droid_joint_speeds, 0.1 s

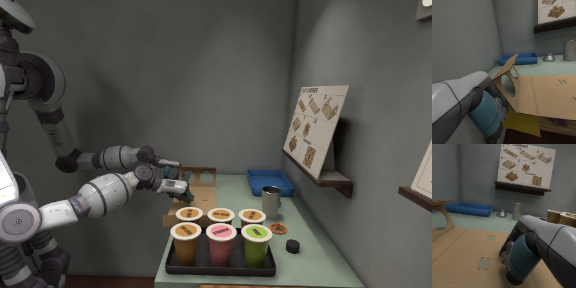R joints 35 16 -54 95 -21 -57 89, 702 89 817, 41 35 -84, 90 -29 32, 0, tips 29 54 100, 26 59 153, 8 54 93. L joints 6 24 1 108 16 -46 41, 638 334 812, 36 -30 -88, -88 -42 -22, 0, tips 30 -54 100, 26 -59 153, 8 -55 93. Torso joints 549. Base. Camera 764 -991 1335, 6 97 -22, 100 -6 2

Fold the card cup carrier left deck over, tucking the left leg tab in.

[0.00, -0.01, 0.00, -0.01, 0.00, 0.00, 0.00, 1.00, 0.000, 0.000, 0.000, 0.001, 0.012, 0.008, 0.000, 0.000, 0.000, 0.01, -0.09, -0.04, 0.03, -0.11, -0.05, 0.03, 1.00, 0.000, 0.000, 0.000, 0.000, 0.000, 0.000, 0.000, 0.000, 0.000, 0.000, 0.000, 0.000, 0.00]
